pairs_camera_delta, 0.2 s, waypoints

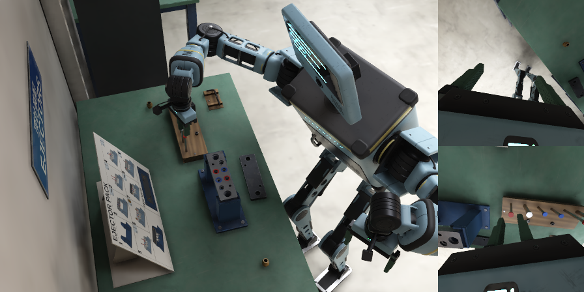R -123 -58 1809, 2 64 77, -57 -63 53, 27. L 392 284 1355, 2 63 77, -74 -51 44, 110. Base. Camera 1510, -1 -64 -77

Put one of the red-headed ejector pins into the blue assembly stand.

R: position x=+1 y=+12 z=+15 rotation rx=+0.1 ry=+0.0 rz=-0.1 | L: position x=+0 y=+0 z=+0
